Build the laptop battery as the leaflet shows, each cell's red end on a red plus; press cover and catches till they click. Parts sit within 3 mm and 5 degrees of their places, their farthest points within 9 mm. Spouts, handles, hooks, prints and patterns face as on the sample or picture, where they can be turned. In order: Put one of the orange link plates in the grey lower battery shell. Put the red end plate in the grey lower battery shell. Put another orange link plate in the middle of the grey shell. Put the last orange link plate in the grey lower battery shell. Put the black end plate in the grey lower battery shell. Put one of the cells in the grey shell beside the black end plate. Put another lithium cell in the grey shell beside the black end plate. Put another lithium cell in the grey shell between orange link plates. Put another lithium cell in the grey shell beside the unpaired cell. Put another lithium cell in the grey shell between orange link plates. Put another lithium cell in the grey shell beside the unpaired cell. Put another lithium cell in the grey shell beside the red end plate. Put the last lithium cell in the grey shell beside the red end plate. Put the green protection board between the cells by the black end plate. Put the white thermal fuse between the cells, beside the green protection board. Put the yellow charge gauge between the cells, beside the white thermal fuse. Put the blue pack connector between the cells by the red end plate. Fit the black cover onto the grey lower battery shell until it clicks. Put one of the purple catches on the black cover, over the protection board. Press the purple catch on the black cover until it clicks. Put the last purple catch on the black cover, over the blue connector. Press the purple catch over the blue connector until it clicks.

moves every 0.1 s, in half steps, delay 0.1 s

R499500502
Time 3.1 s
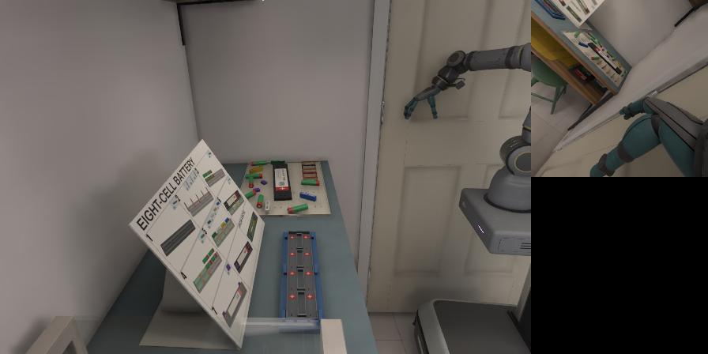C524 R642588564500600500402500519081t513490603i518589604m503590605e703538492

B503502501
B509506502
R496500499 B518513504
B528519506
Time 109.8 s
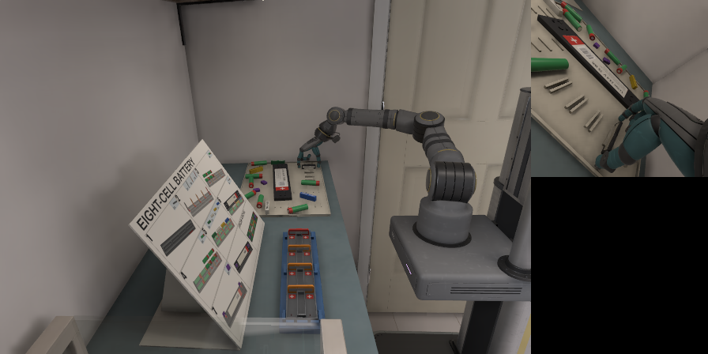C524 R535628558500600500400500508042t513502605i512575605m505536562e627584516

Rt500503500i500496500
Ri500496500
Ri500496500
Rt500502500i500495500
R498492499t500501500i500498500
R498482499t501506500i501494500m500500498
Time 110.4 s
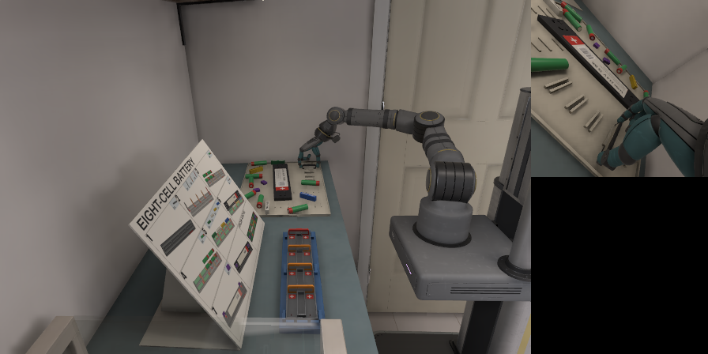C524 R535628558500600500400500508035t513505605i512570605m505536562e627584516

R498468499t501512500i501490499m500500497
R500458500i501489499
R500454500t500513499i501487498m500500497
R500458500m500500497
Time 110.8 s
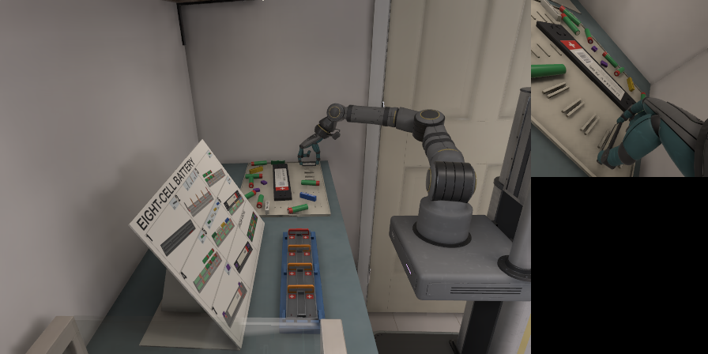C524 R535624558500600500400500508034t513506605i513568605m505536560e626582515

R498470499
Rm500500497
hold
hold
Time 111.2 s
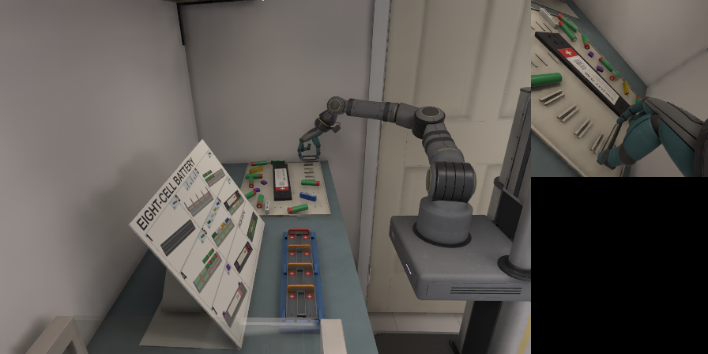C524 R535619558500600500400500508033t513506605i513568605m505537557e625580515

Ri501489499m500500498
hold
R499496492
R497488478m500501499
R494478455e516486492
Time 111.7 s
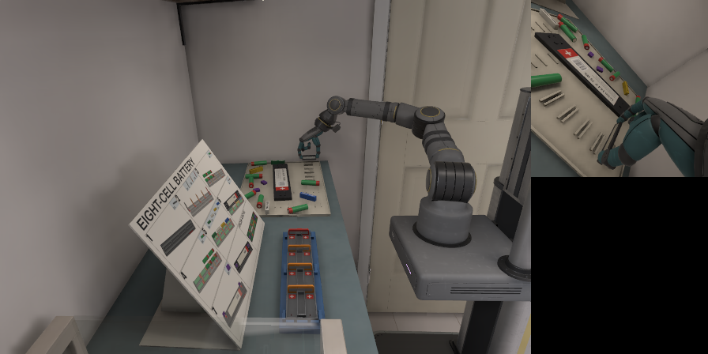C524 R535618558500600500400500508033t513506605i513568605m505537554e625580514

R489470432
R484470408
R483474387
R481480370
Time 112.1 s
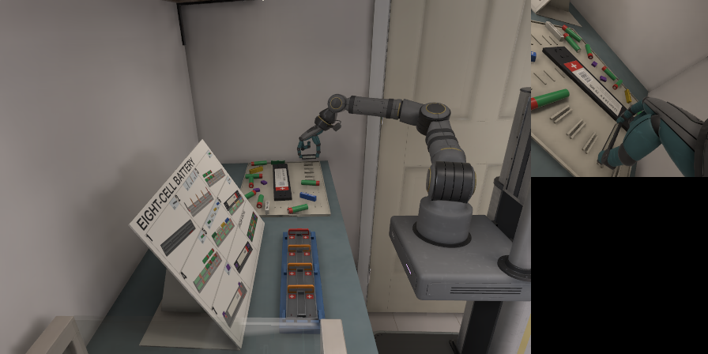C524 R534614548500600500400500508034t513506605i513568605m505538553e629576512

R481488363e521454469
R481494360
R481498360
R479500359
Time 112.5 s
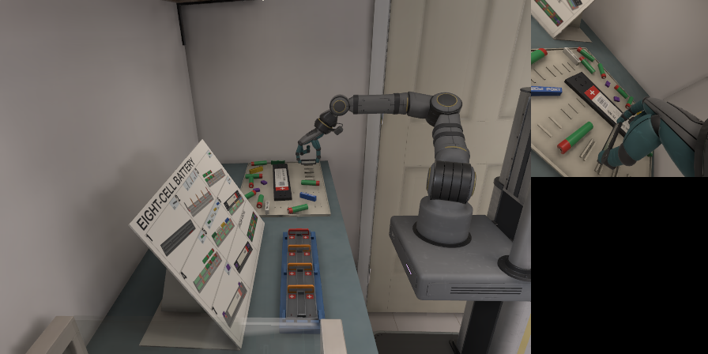C524 R531612527500600501400500508034t513506605i513568605m505538553e633568507

R479502359
R479502359
R479500359e480454460
R479500359
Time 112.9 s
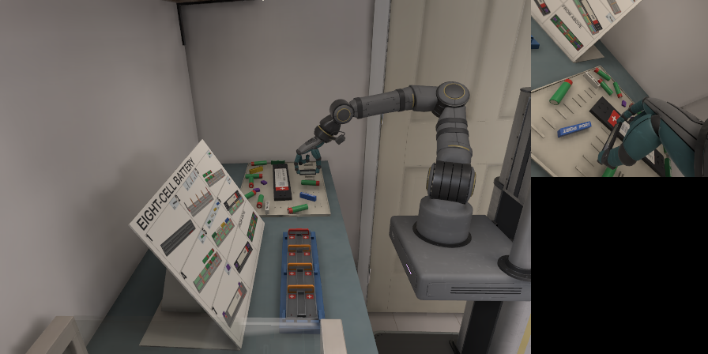C524 R527612503500600501400500508034t513506605i513568605m505538553e632558500

R479500359
R481500360
R481502360
R481500360
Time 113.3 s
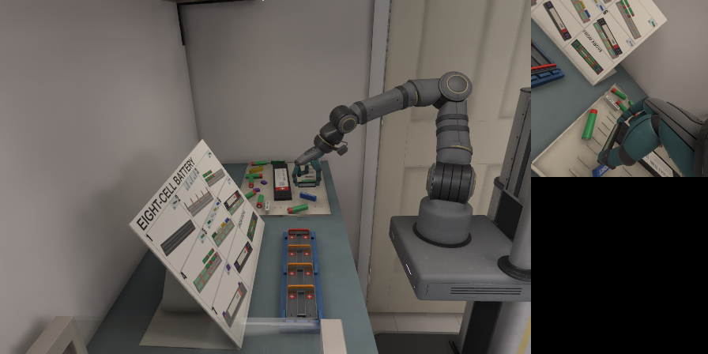C524 R524612480500600501400500508034t513506605i513568605m505538553e627550492

R481500360t502513499
R479500359
R479502359
R480500361
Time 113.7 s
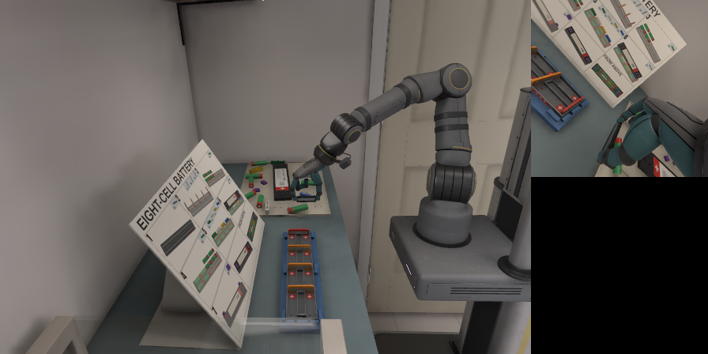C524 R521612457500600501400500508034t513506605i513568605m505538553e619543481

R481500360
R481500360
R479500359
R479498359
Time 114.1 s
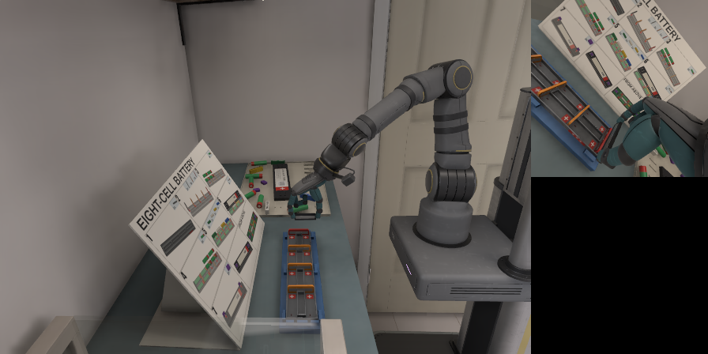C524 R518612434500600501400500508034t514507605i513568605m505538553e611538465

R480496361499500502500e488506353
R480496361t500512499e490518362
R480500361e485530374
R480504361e483542380
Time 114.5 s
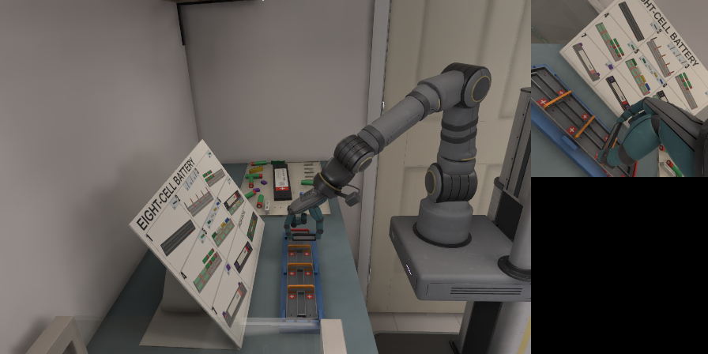C524 R515611410500600501400500508034t514506605i513568605m505538553e608539442

R480504361e483550387
R480504367e484556395
R483506377e483558407
R487510392e483558420
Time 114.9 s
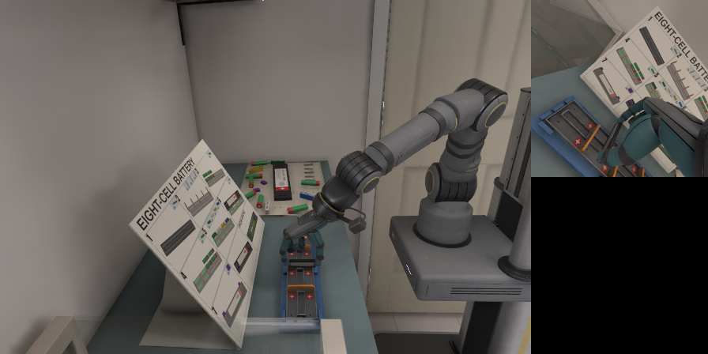C524 R511612387500600501400500508034t514506604i513568605m505538553e606546422

R488518410e482556434
R492526434
R495532461
R498532483
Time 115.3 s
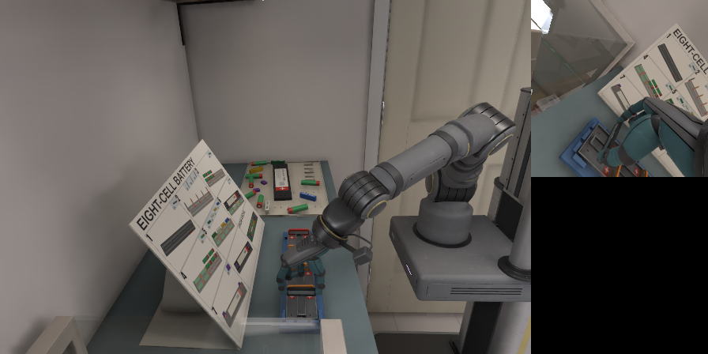C524 R509614371500600501400500508034t514506604i513568605m505538553e603555410

R498530496
R499526502
R499520502t499512500i501488499
R499514502
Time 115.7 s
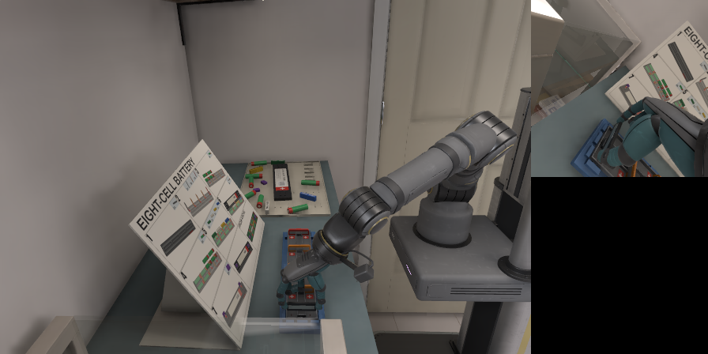C524 R509620369500600500400500508034t514506604i513568605m505538553e602558408

R499508502
hold
hold
hold
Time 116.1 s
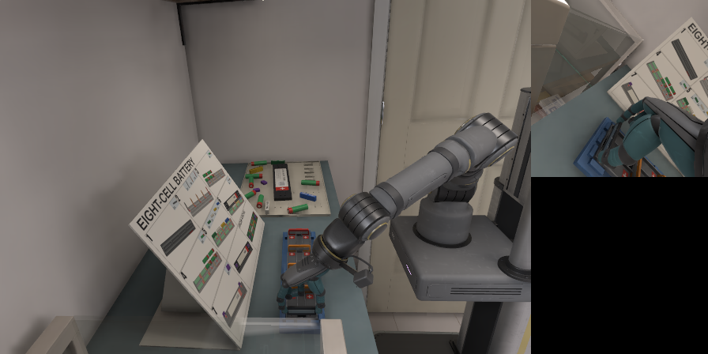C524 R509622368500600500400500508034t512506605i513568605m505538553e602559407

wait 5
R499498504
hold
hold
Rt502513499
R500500503
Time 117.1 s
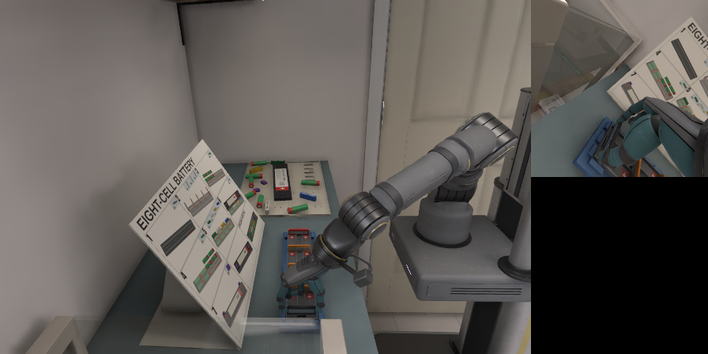C524 R509622369500600500400500508034t512506605i513568605m505538553e602558407

hold
hold
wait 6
R500502503
R500504503t500512499
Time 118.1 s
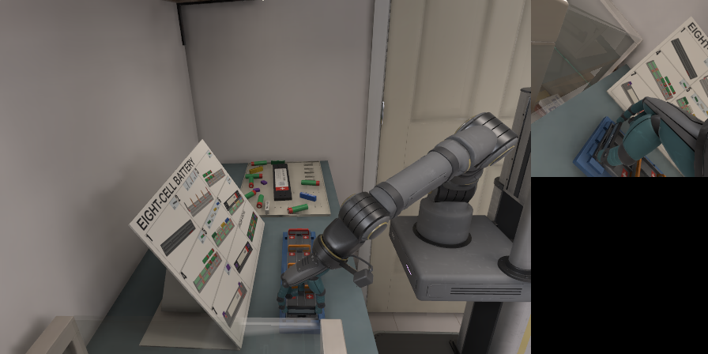C524 R509622369500600500400500508034t514507605i513568606m505538553e602558407

R500506503
R499508502
R499508502
R499510502
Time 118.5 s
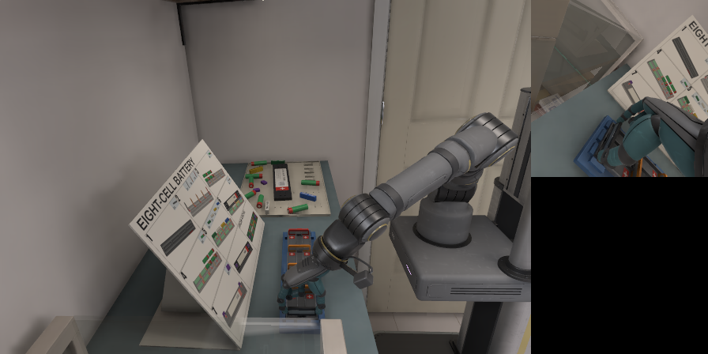C524 R509623369500600500400500508034t513507605i513568606m505538553e602559407

R500508503
R500506503
hold
hold
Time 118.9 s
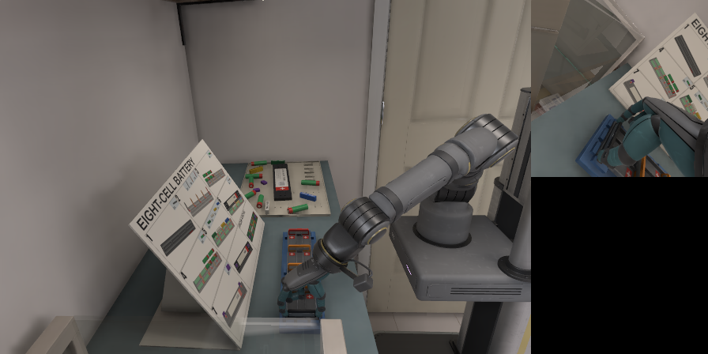C524 R509624369500600500400500508034t513507605i513568606m505538553e602559407

hold
R499500502t500509500i501491499
R499502502t500503500i500497500
Rt500499500i500501500
Rt500499500i500501500
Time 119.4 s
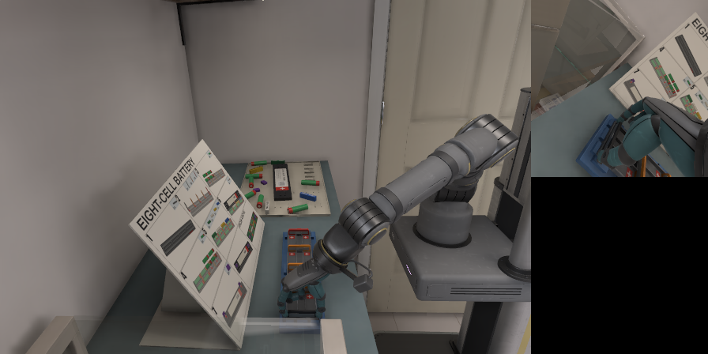C524 R509625369500600500400500508034t513506605i513569606m505538553e602559407

Rt500498500i500502500
Rt500498500i500502500
Rt500495500i500507500m500500501
Ri500508500m500499505
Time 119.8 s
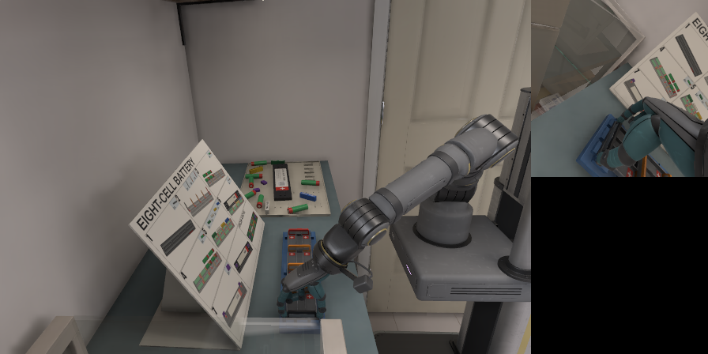C524 R509625369500600500400500508038t513504605i513571606m505538553e602559407

Rt500497500i500505500m500499506
Rt499500500m500499506
Rm500500505
hold
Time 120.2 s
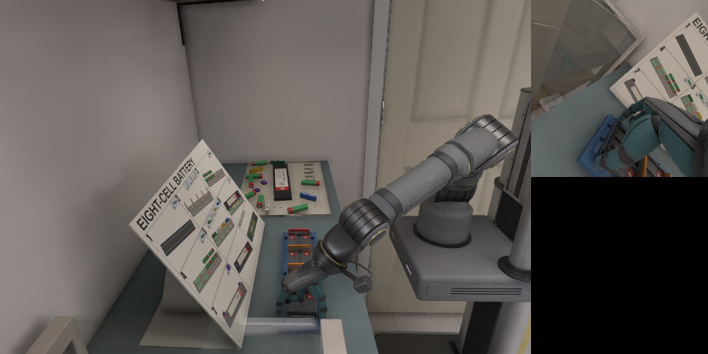C524 R509625369500600500400500508044t513500605i513578606m505536559e602559407

R499492502t500501500
R499480502
R500468503
R500458503
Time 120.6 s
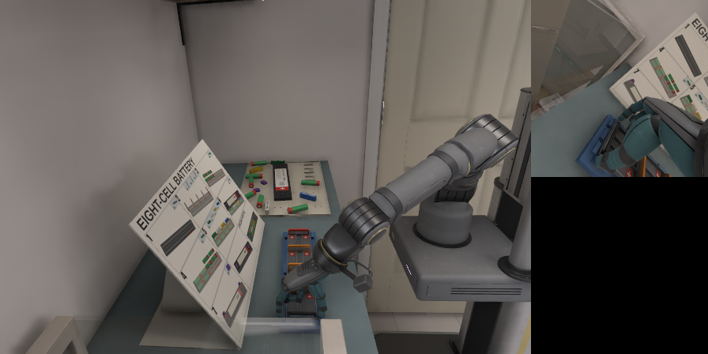C524 R509624369500600500400500508043t512501605i513577606m505536562e602559407

R499454502
R499458502
R499468502
hold
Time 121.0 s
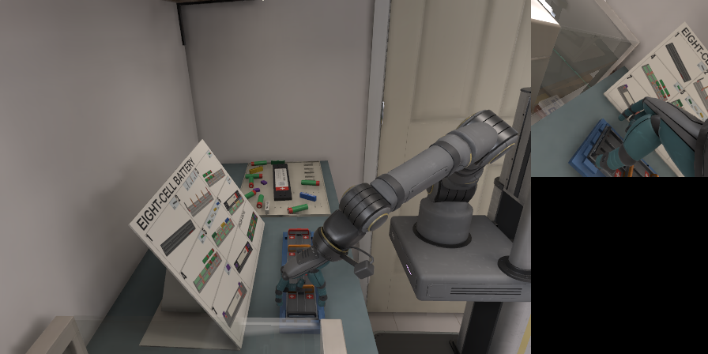C524 R509617369500600500400500508043t513501605i513577606m505537562e603557408

hold
R500496503
hold
hold
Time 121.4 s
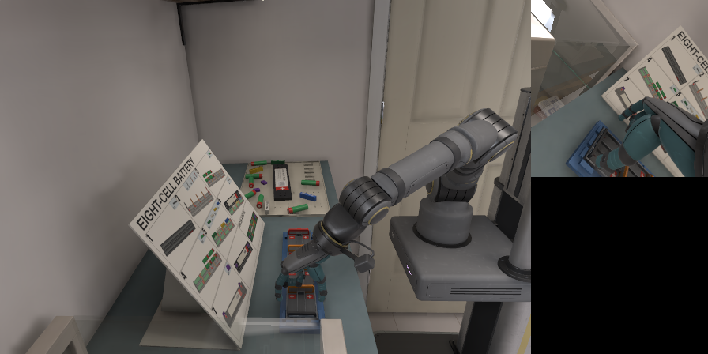C524 R509615369500600500400500508043t513501605i513577606m505537562e603557409

R501496518t500502500i500498500
R504492538501502498500t500508500i500493500
R509488564498506499500t500511500i500489500e516466532
R513488585498514499500t500511500i500489500e524460541
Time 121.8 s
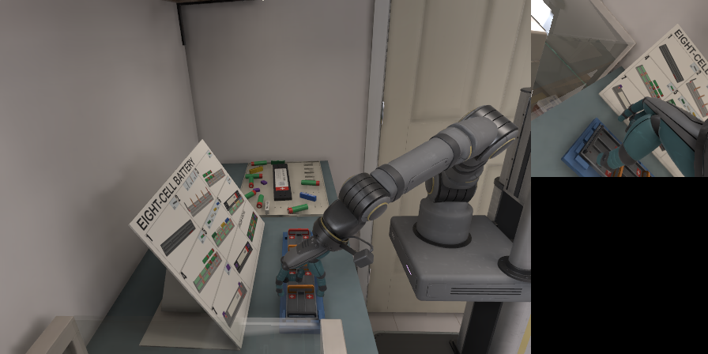C524 R509614373500600500400500508037t513505605i513573606m505537562e604556410

R516490605497524500500t500509500i500489500e529458545
R518492619494534501500t500508500i500495500
R519494627494542501500t500506500i500494500
R519496630494546501500t500501499i500495499
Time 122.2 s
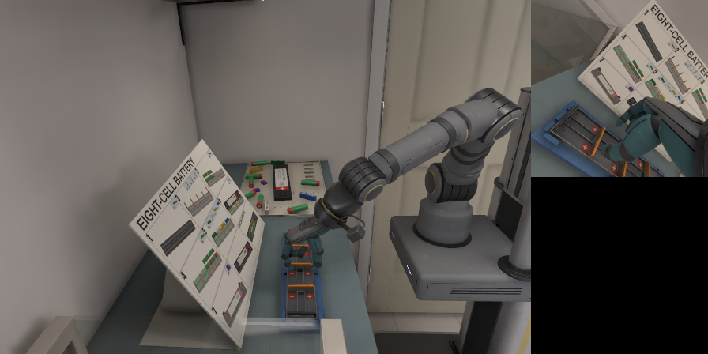C524 R512612389499600498403500522021t512516605i513562606m505537562e608549417

R521498629494548501500t500500499i499497500
R521500629496548502500t500501500i500498500
R521500629495548504500t501506499i501494499m500500499
R521500629495548504500t500499501i500499500m500500501
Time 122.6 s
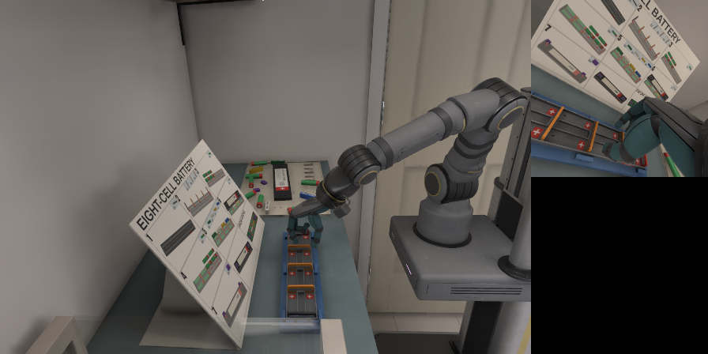C524 R515612410497600495412500547017t513518604i513559606m505537562e613545422

R521500629495548504500t500501500i500501500
R521500629496548502500m500500501
R521500629496548505500e511498506
R521500629496548505500e506500502
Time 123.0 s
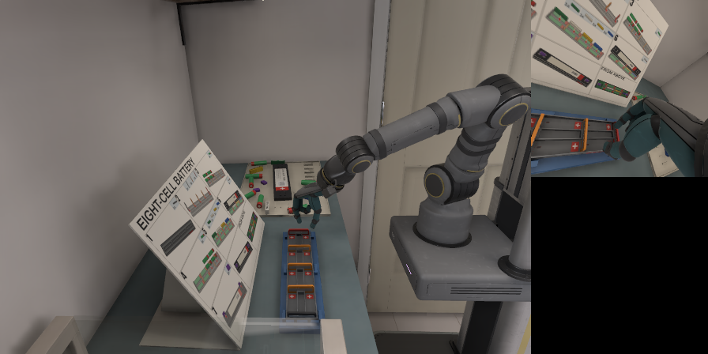C524 R519612431494600493428500569015t513519604i513558605m505536563e617544424

R521500629496546505500
R522500627496546505500
R522500627498546506500
R522498627498548506500
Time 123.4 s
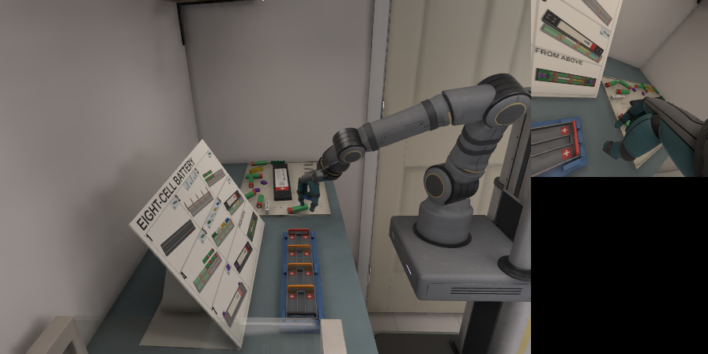C524 R522612452489599492449501586015t513520604i513559605m505536563e618544425

R520500626499548504500
R519500627499548504500
R519500627499548504500
R522500627500548507500
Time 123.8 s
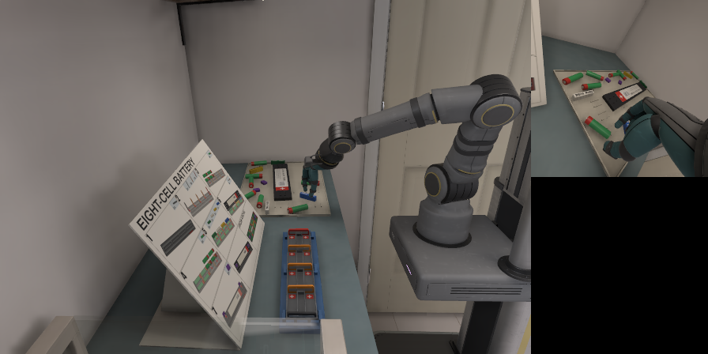C524 R525612473484599495474501597015t513520604i513559605m505536563e614544425

R520500626500548507500
R520500626500546507500
R520500626501546506500
R520502626502546507500
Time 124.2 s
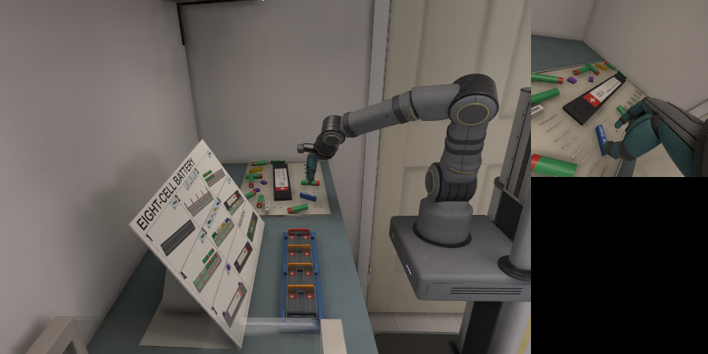C524 R528612494479598499501501600015t513520604i513559605m505536563e605543428

R519504620502540507500
R519510614502532504500
R516518598500522503500
R514528578
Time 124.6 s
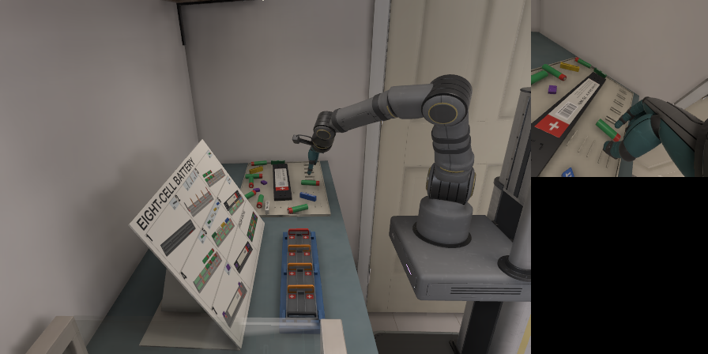C524 R531613513477597505522500597015t513520604i513559605m505536563e595544434

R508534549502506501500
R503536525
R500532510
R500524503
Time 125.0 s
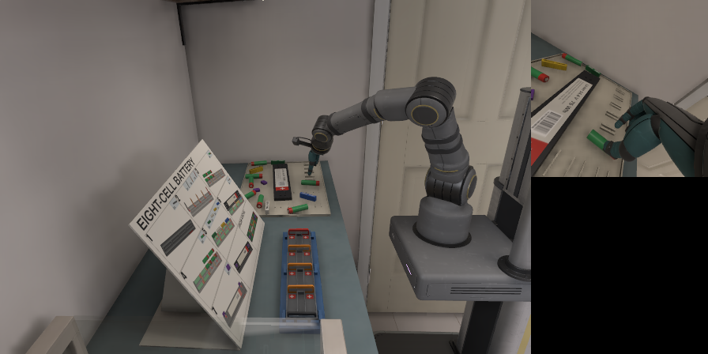C524 R533619521477597506526500597015t513520604i513559605m505536563e589545438

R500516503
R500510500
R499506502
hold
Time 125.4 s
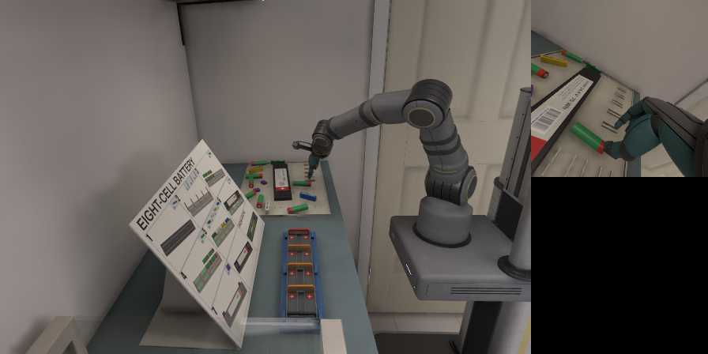C524 R533621521477597506526500596015t513520604i513559605m505536563e587546438

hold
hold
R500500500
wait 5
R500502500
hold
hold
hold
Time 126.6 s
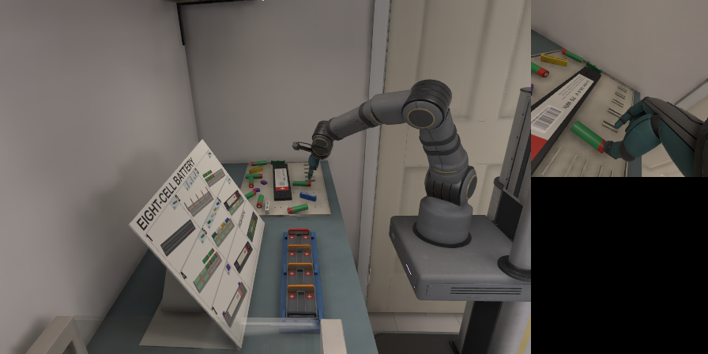C524 R533622521477597506526500596015t513520604i513559605m505536563e586547437

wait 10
R497486500
R490474500
R478462499500498500500
R467462497500496500500
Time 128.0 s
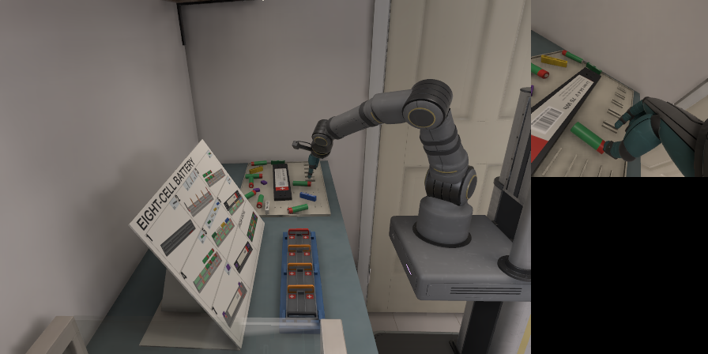C524 R532620521477597506526500596015t513520604i513559605m505536563e587546437

R462480497
R464502498
R474520498500498500500
R486526499
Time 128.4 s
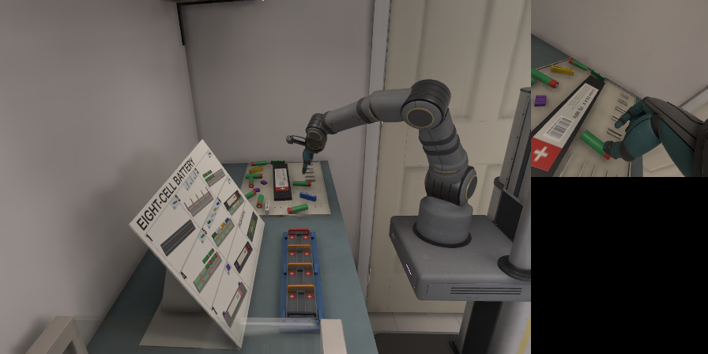C524 R527616521477597506525500597015t513520604i513559605m505536563e586547438

R494526501
R499520502
R499514502
R500510500
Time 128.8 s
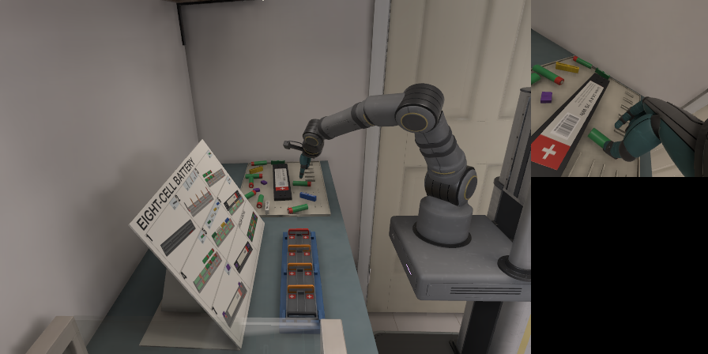C524 R525620520477597506524500597015t513520604i513559605m505536563e583549438

hold
R500504500
R499502502
hold
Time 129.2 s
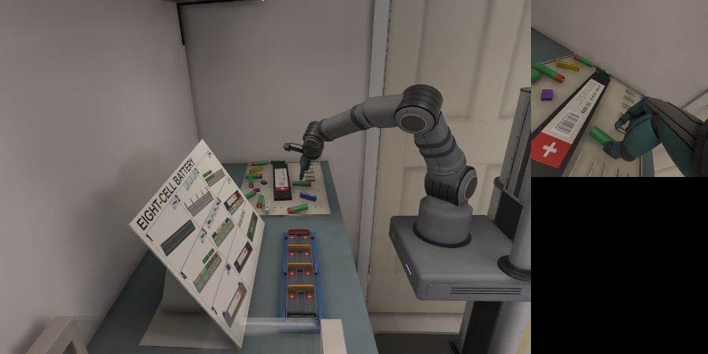C524 R525622520476597506524500597015t513520604i513559605m505536563e582549438

hold
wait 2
R500506500
R500514500
R500522500
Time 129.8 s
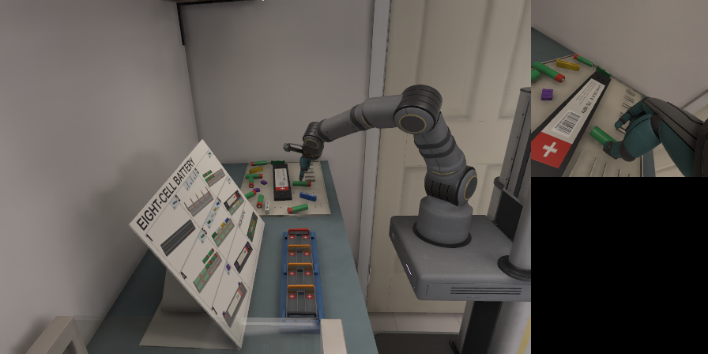C524 R525622520476597506524500597015t513520604i513559605m505536563e582549438

R499528502
R499528502
R499526502
R502520501
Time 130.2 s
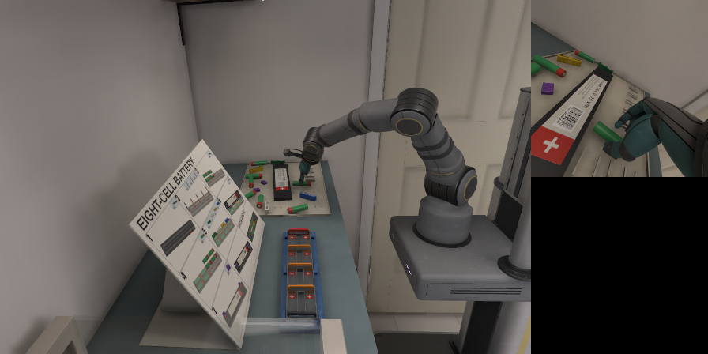C524 R525626520477597506524500597015t513520604i513559605m505536563e580550438

R500514500
hold
hold
hold
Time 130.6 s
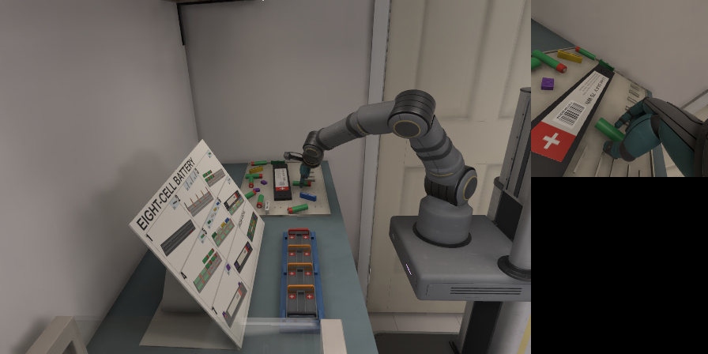C524 R525629520477597506524500597015t513520604i513559605m505536563e579551437

hold
Rt500504500i500495500
R499502502
Rt500504500i500495500
Rt500504500i500495500
Ri500495500
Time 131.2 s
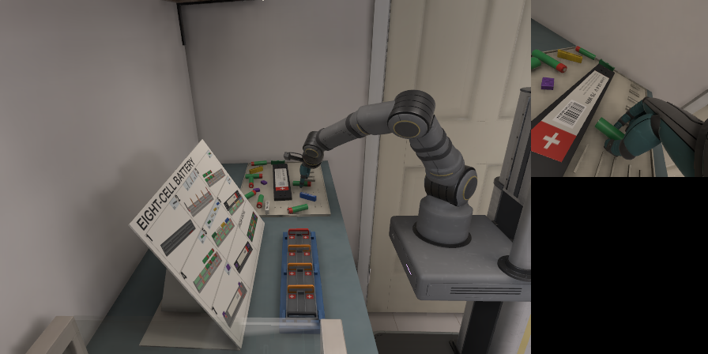C524 R525629520477597506524500597010t513523604i513554605m505536563e579552437

Rt500503500i500494500
Rt500502500i500496499
R500498500t500507498i501492497m500500498
R500492500t501512496i502488495m500500497
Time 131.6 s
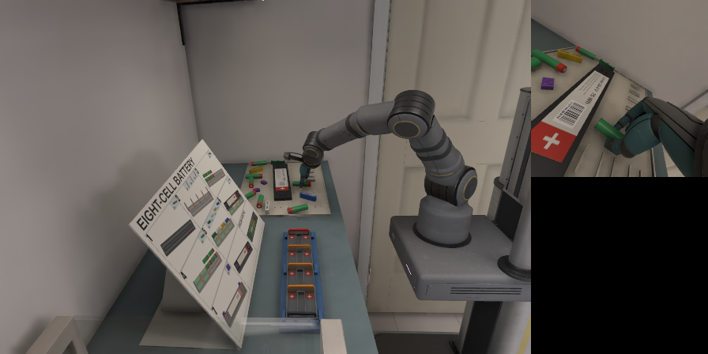C524 R525629521477597506524500597007t513524605i513551606m505536563e579552437

R500482500t501514495i502488495
R502468501t501515496i502487496m500500497e520484507
R500456500m500500497
R499454502t501514496
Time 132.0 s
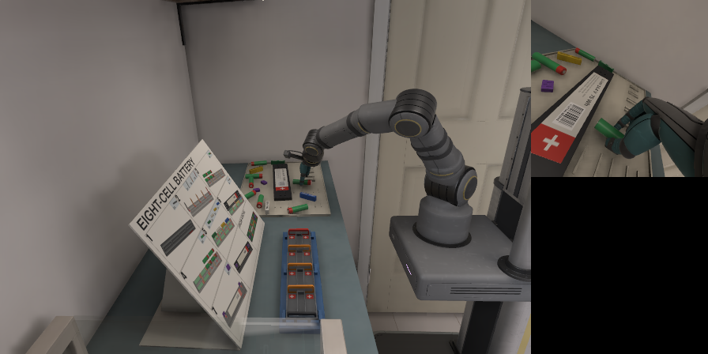C524 R525627520477597506524500597006t513525604i513550605m505537560e580551438

R499458502i502486495m500500497
R499470502
hold
Rm500500498
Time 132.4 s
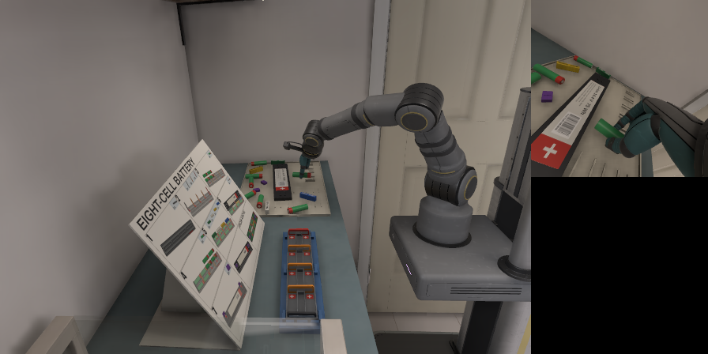C524 R525620520476597506524500597006t513526604i513551606m505537556e583548438

hold
R502500501
Rm500501498
R500496493
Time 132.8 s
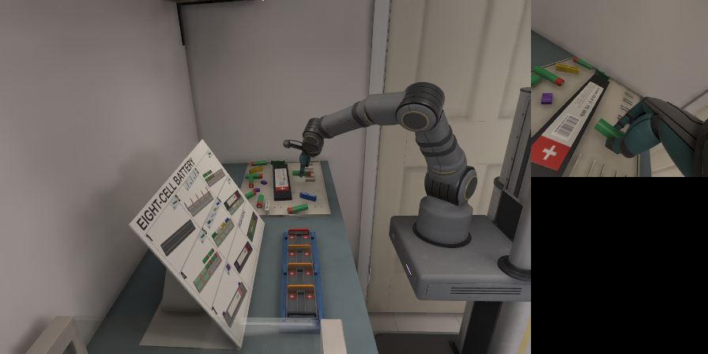C524 R525619521476597506524500597006t513526604i513551606m506537554e584548438

R497486478500498500500
R492476454500494500500
R489466432500488500500
R486466412498478499500
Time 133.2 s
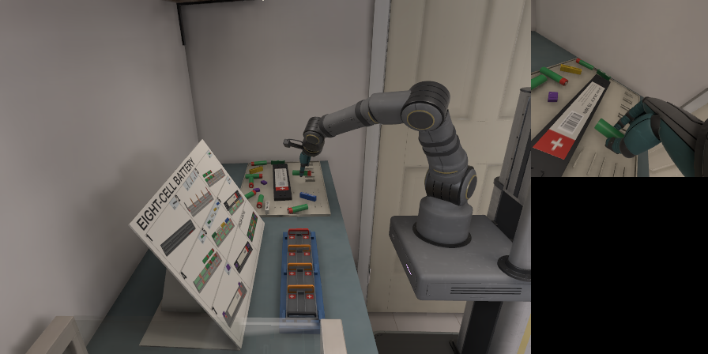C524 R524617516476597506522500597006t513526604i513551606m506538553e586547437

R484470395498466499500
R484480385498458499500
R483488380500454500500
R483494377500452500500
